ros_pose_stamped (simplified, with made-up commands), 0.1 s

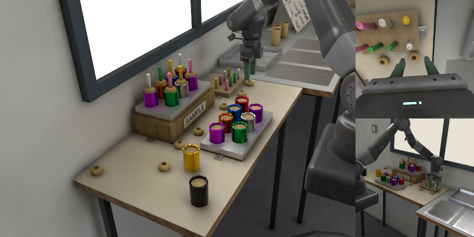R 515 -366 48, 0 0 -100, 0 -100 0, 52. Base. Camera 60 863 607, 48 -72 -50, -85 -52 -7
pose: {position: {x: 0.5151, y: -0.3663, z: 0.0477}, orientation: {x: -1.000, y: 0.000, z: 0.002, w: 0.002}}
gripper: {position: 0.0516}
base: {forward: 0.0000, left: 0.0000, turn_left: 0.000}

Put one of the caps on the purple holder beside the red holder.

pose: {position: {x: 0.5152, y: -0.3654, z: 0.0478}, orientation: {x: -1.000, y: 0.000, z: 0.001, w: 0.000}}
base: {forward: 0.0001, left: 0.0002, turn_left: 0.000}
